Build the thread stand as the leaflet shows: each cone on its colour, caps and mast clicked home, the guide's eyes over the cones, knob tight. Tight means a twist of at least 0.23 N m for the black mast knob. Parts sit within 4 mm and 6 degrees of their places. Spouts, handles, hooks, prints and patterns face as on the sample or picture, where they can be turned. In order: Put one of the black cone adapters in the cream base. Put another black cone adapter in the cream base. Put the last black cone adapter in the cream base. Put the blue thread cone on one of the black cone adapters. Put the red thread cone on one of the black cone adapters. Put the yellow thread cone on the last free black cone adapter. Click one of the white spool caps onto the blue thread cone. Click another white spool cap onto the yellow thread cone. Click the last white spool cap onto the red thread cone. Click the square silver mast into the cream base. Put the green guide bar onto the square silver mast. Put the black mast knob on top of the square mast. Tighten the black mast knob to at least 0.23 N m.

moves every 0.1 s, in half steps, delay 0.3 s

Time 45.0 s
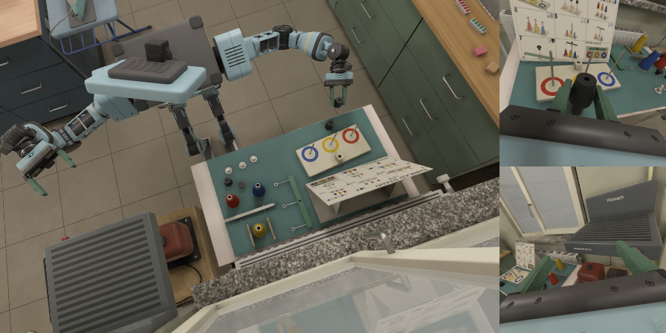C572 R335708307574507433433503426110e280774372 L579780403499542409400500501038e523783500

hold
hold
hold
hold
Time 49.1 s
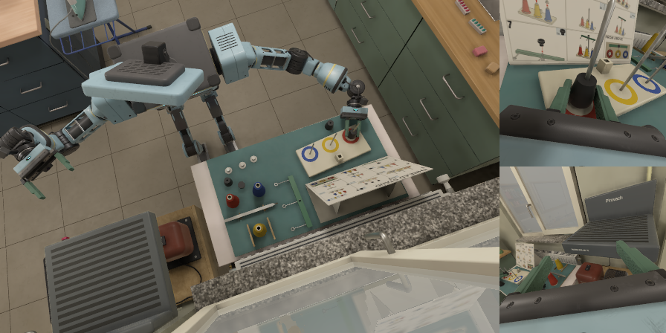C572 R334708305574507433433503426110e278774369 L598809379488526404401500512038e537785467

hold
L499500498
hold
hold
hold
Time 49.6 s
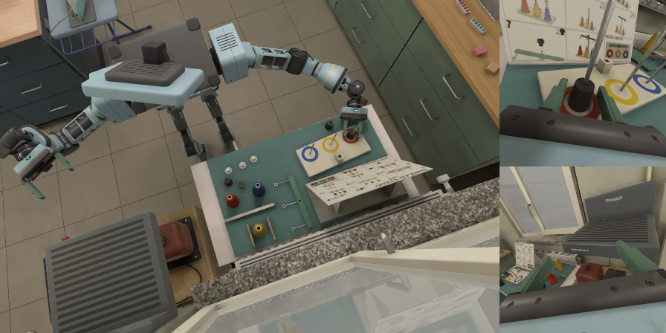C572 R334708305574507433433503426110e278774369 L598809378488526404401500512052e537785467

hold
L500482525
L498466547
L479460554503498501500e476500564
L460460554504494501510e456520573
L439466536507490502500e447520578
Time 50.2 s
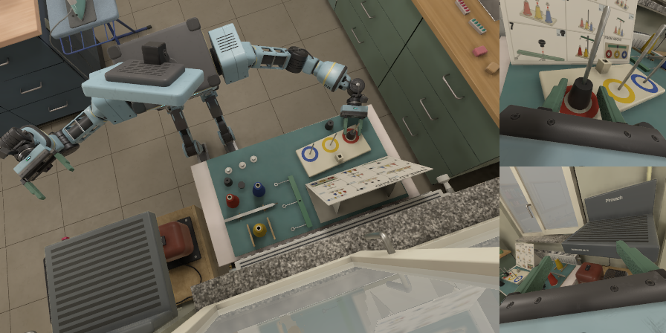C572 R334708305574507433433503426110e278774369 L598806383488526404401500512052e536784471

L419476505507488502500
L407488477510486503500
L404496462510484503500
L407500452510484503500
